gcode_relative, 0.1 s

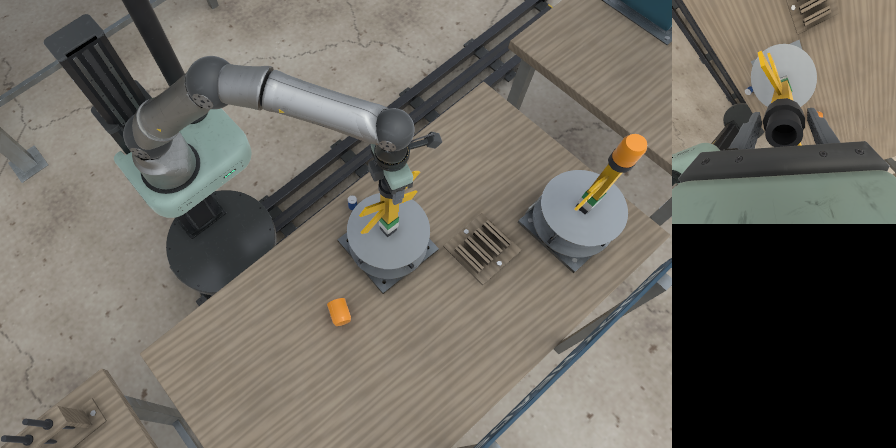R 561 329 1073, 0 0 -100, 95 -32 0, 64. Base. Camera 958 -67 2178, -34 21 -92, 64 76 -7

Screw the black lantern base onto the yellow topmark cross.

G4 P0
